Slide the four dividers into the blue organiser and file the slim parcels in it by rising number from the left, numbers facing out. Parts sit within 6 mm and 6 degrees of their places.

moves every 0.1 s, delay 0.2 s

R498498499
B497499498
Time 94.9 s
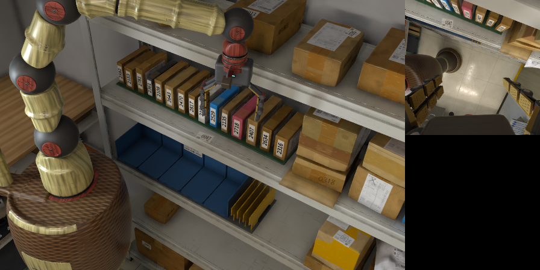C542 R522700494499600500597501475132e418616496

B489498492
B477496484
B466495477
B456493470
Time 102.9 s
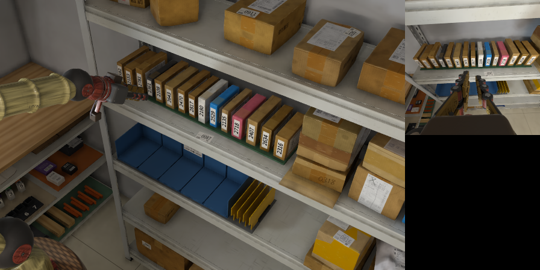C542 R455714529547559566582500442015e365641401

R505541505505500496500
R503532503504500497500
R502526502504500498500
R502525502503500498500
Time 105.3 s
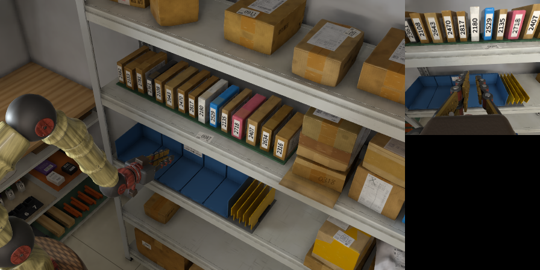C542 R474788534554534577582500443015e408668450

R530536484
R532538483
R534541483
R534542483
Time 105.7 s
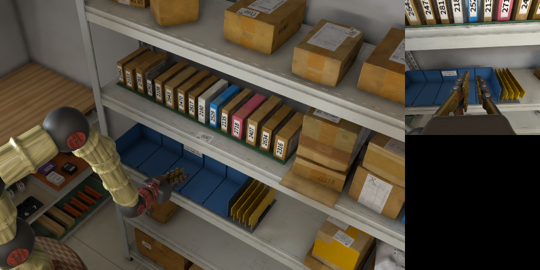C542 R489807528554534577582500443015e423682454

R534541483
R534541482
R534542482
R533542483
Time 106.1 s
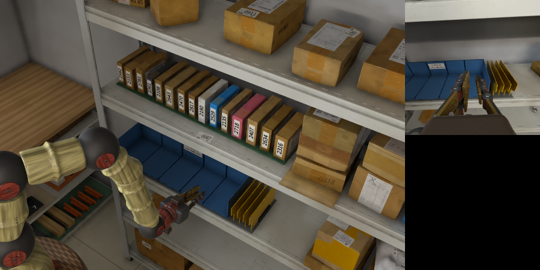C542 R504825521554534577582500443015e439699453

R533541484
R533540486
R530535492499500500497
R523526502
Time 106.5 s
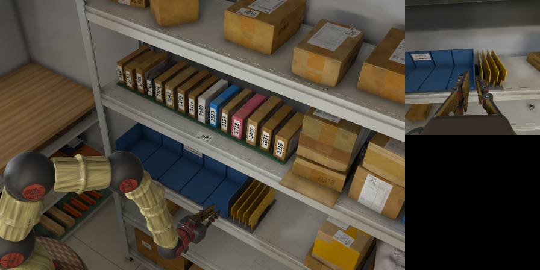C542 R516841515554533577582500443015e452717450

R515515508
R505506506
hold
R499498499500501500500
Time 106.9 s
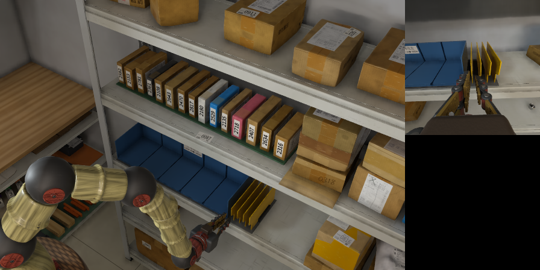C542 R524850517553534578582500443012e456726451

hold
hold
hold
hold
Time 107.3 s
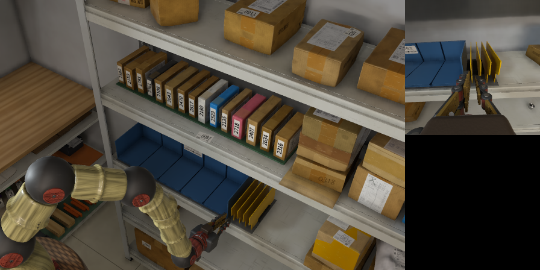C542 R524850517554534577582500443012e456726451

hold
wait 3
R498496499
hold
hold
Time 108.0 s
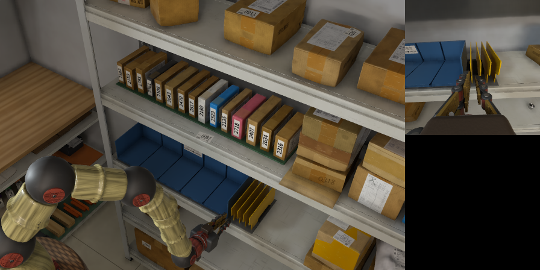C542 R524849517554534577582500443012e456726451

hold
R500498501
R502497506
R505497511499500500500
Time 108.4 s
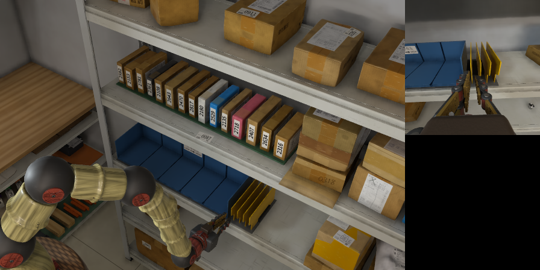C542 R524849517554534577582500443012e456726451

R506498514
R507498515
R507498514
R508498513
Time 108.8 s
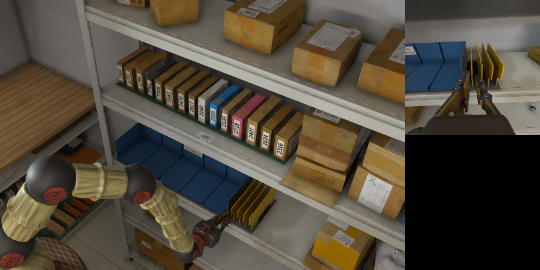C542 R527849522554535577582500443012e456727454

R507500512
R507498511500500500500
R503498507
hold
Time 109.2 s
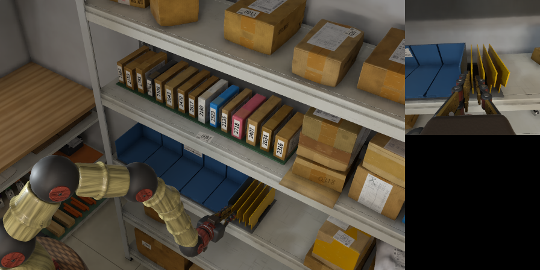C542 R531849528554535577582500443012e457728457

hold
R499497499500500500488
R499498499
hold
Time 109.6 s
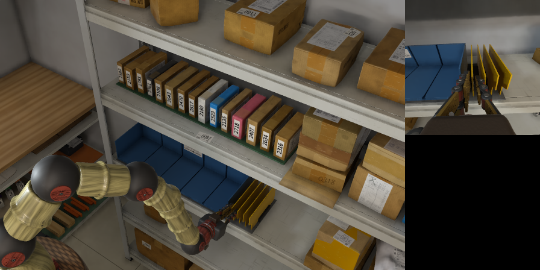C542 R531849528554535577582500443012e457728457

hold
hold
hold
hold
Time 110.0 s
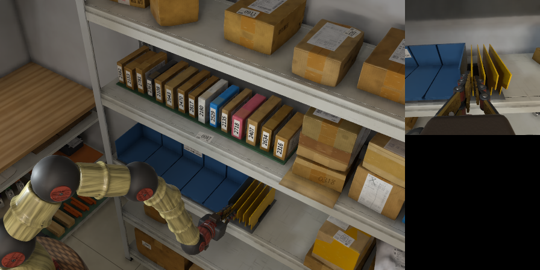C542 R531849528554535577582500443003e457728457

hold
hold
hold
R497497498
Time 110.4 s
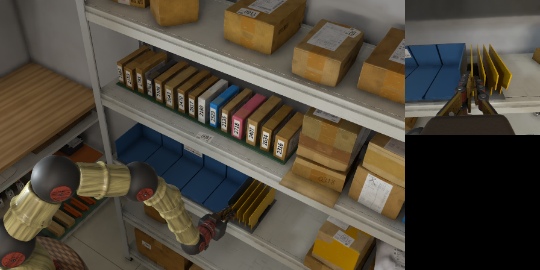C542 R531849528554535577582500443002e457728457

R492495490
R485492479
R476492466
R470492458
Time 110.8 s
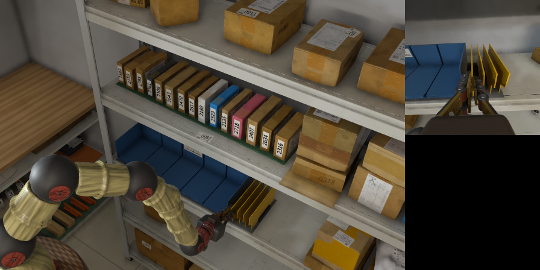C542 R528848524554536576582500442002e456726455

R467494454
R467494453
R467495453
R466494453
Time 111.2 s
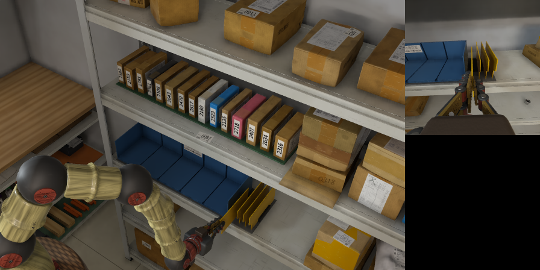C542 R513845503554536577582500443002e454719444

R464494457
R460495466
R455497492
R452498518
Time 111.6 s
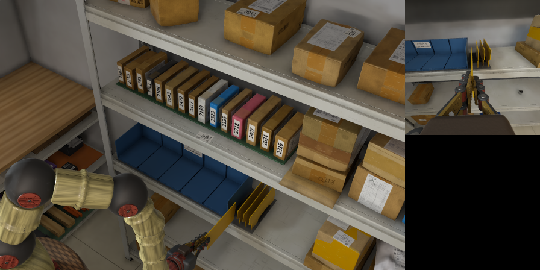C542 R498844487554536576582500442002e452715433

R451499532
R450499534
R450499532
R451498531
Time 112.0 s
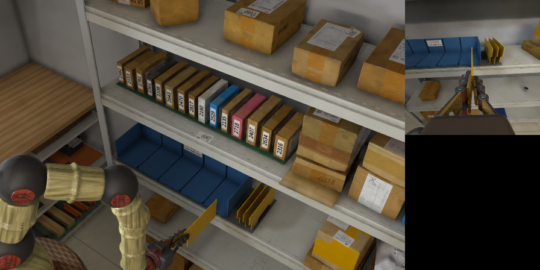C542 R480844498554536576582500442002e444715446

R451498531
R451498532
R451499533
R451498533
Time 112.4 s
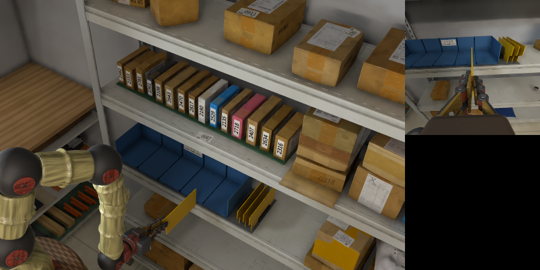C542 R460844512554536576582500442002e429715465

R451498532
R451498532501498500500
R452498532
R453499532
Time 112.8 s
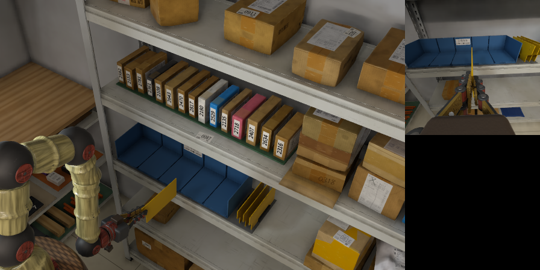C542 R437844528554535577582500443002e406716482

R452499531
R452498531
R452498531
R453498532
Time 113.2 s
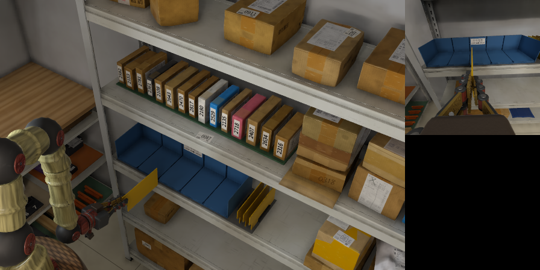C542 R419844540554535577582500443002e382716490

R454498531
R458498530
R476498528
R495498523
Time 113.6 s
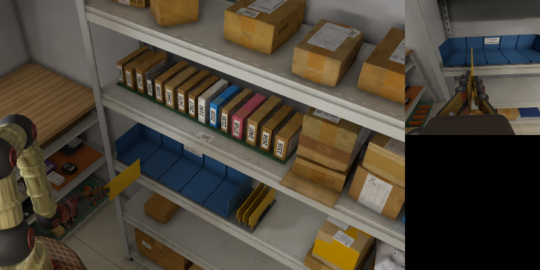C542 R400844554554535577582500443002e364716493

R504498513
hold
hold
hold
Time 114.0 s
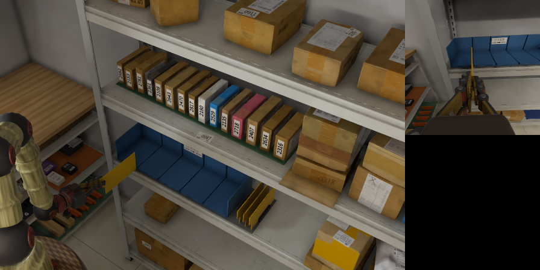C542 R399844560553535577582500443002e364716494

R500498499
Re497500508
hold
hold
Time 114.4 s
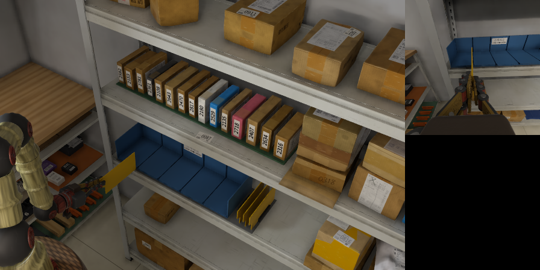C542 R399844560553535577583500443002e364716495

R502502499500501499500
R504506500
R506507504
R508504509
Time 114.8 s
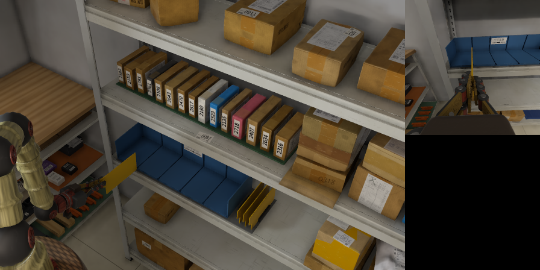C542 R400846561554535577582499443002e364718496

R511502514
R516501523
R522502532
R525502535
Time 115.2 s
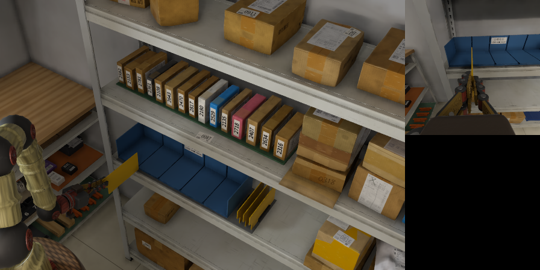C542 R403847567553534577582499443002e368720498

R526501533
R526500531
R525500529
R525500530
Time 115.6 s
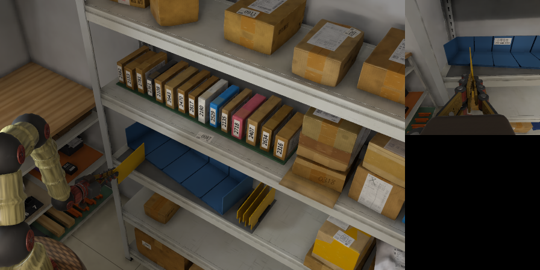C542 R413848580552534579583500445003e376722501

R525500531
R527500537
R529501544
R504505504499500500500
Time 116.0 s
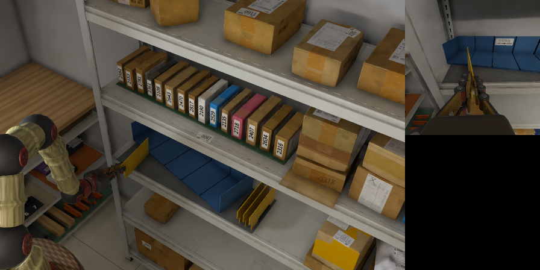C542 R417847585551534579584500446005e381724503

R504504505
hold
R507500506498503500500
hold
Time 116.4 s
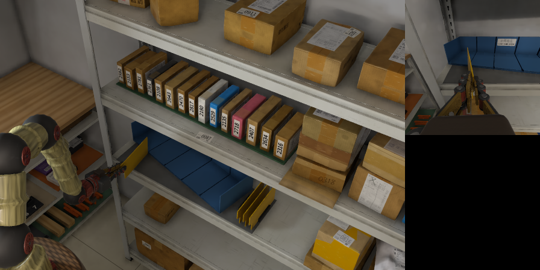C542 R417848585550534580585500447004e381724503

hold
R506500505
R505500504
R505499503
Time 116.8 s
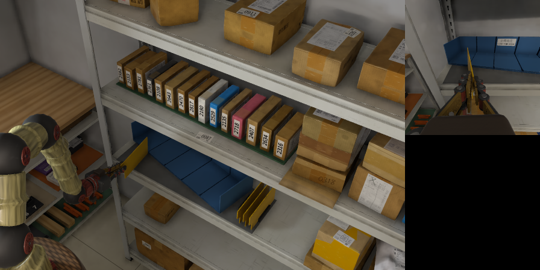C542 R417847585550534580585500447004e381723503

hold
R504499502
R503499501
R503498500
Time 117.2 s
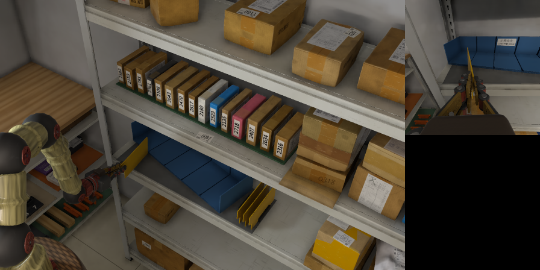C542 R417847585550534580585500447004e381723503

R502498499
hold
R500497498
R494495497
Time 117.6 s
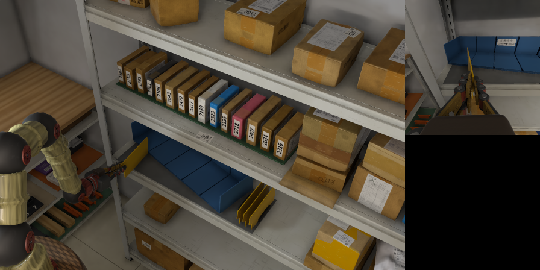C542 R417847585550534580585500447004e381722502

R489493498499503499500
R485493500500505499500
R483494504501506499500
R484495507502507499500
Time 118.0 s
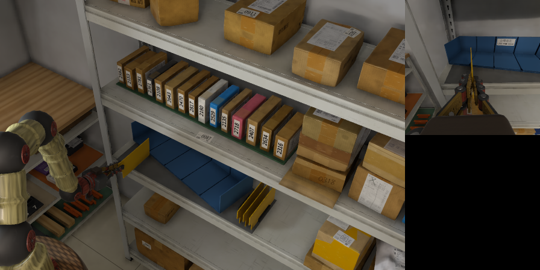C542 R413846585553535577583499444002e376721503

R486496509502508498500
R487498508501508499500
R487497508501508499500
R487497508501508499500
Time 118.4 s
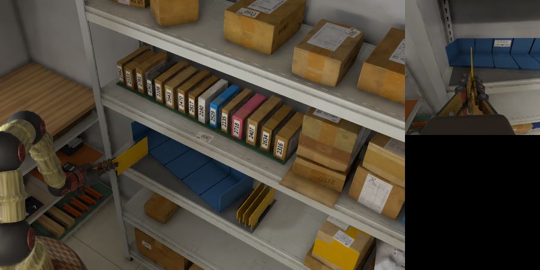C542 R406845589563532570575499433002e367723505

R487497508501508499500
R487497508501507499500
R490497506501506499500
R495498502
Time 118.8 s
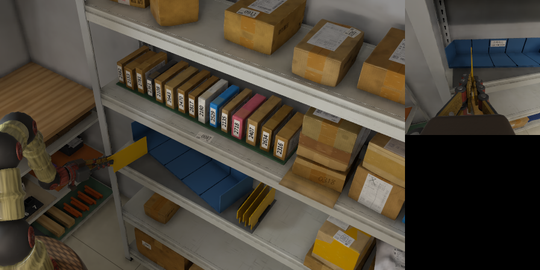C542 R401845593571531564567498426002e360727508

hold
hold
hold
hold
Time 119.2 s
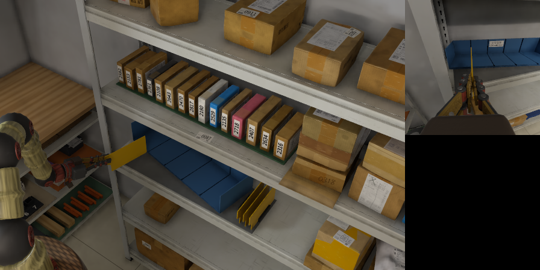C542 R400845594572530562565498424002e358728508

hold
R500498498
hold
R500498498
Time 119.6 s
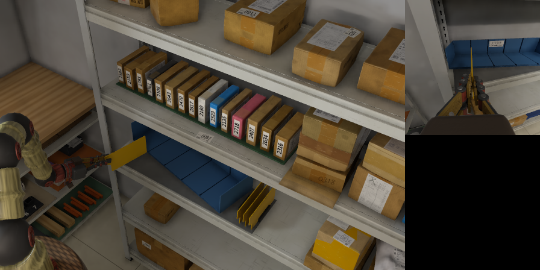C542 R400845594572530562565498424002e358728508

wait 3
R502499499501500499500
R504499500
R505500501501501499500
R505499503
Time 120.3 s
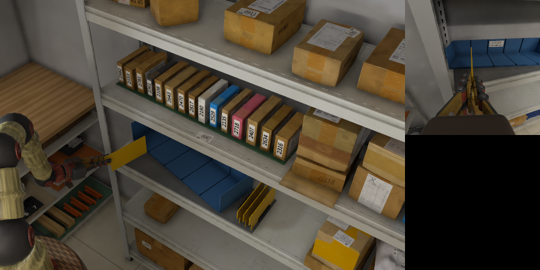C542 R400845594573530562565498424002e359729509

R504501502
R503502501501500500500
R503502500
R504501501
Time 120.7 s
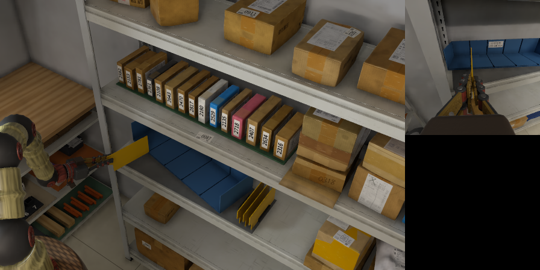C542 R402846595573529561565498424002e359731509

R504500502501500500500
R505500503
R505499503500500500500
R505499502
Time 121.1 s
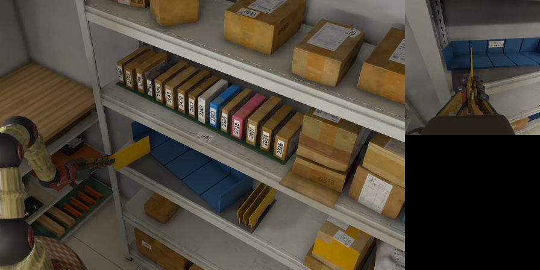C542 R403847596574528562564499424002e360733510

R504499501
R505499502
R505499503
R505499503
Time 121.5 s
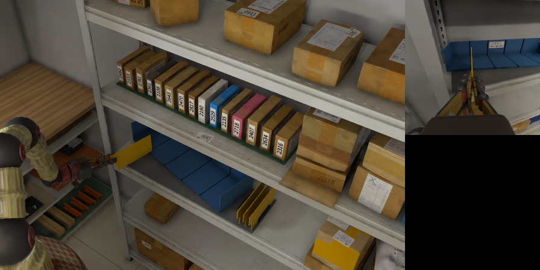C542 R405848598574527562565499424002e362734511

R504499502
R503499501
hold
hold
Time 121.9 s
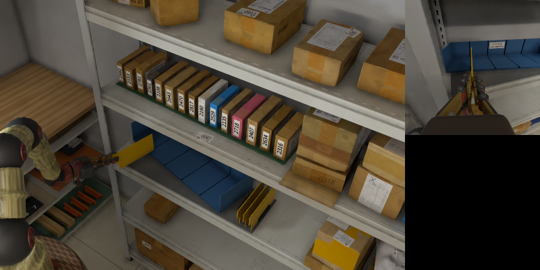C542 R407848600574527562564499424002e363735511

R508499505
R516499512
R523499518
R526499521
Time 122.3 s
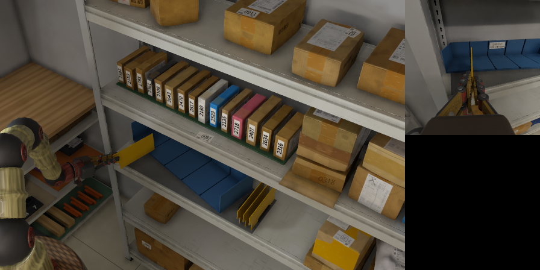C542 R410848603574527562564499423002e365736512

R527500522
R526500521
R526500520
R526500521
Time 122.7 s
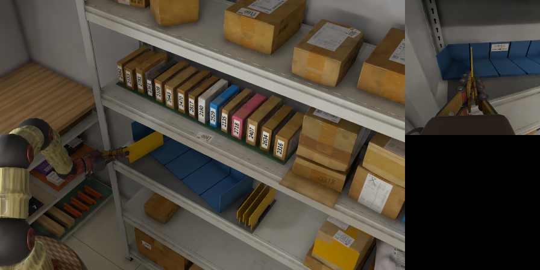C542 R421848612574526562564499423002e372739515

R527501521
R526502519
R520503515
R515504510
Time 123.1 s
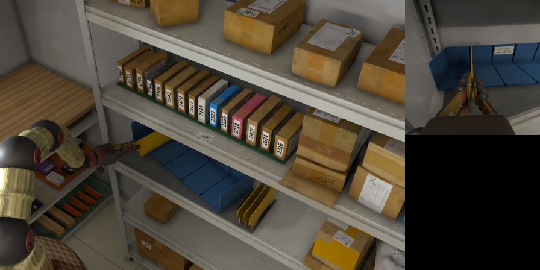C542 R430847621574526562564499423002e379743518

R511505506
R509505504
R509506504
R509506504
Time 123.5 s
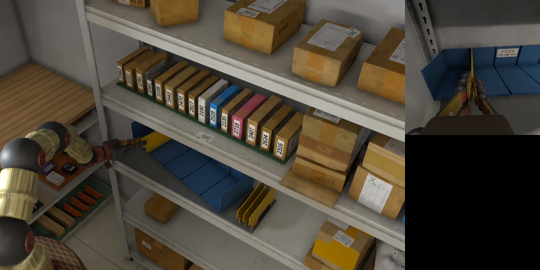C542 R435847625574527562565499424002e381745519

hold
hold
R505501499
R499496494
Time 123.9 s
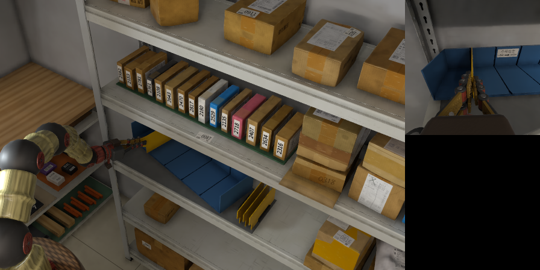C542 R435847625574527562565499424002e382745519

R489495486
R477494476
R467494468
R464493466
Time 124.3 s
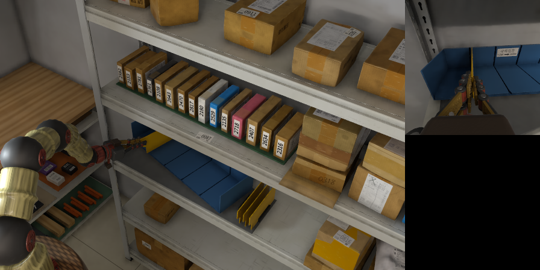C542 R433847622573528562565499424002e379740517

R463495467e476495490
R464497468
R465497469
R466498469
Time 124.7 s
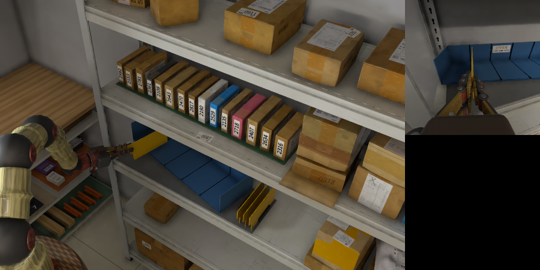C542 R418846609573528562565499424002e369734513

R469497471
R473497475
R481501483
R490504491
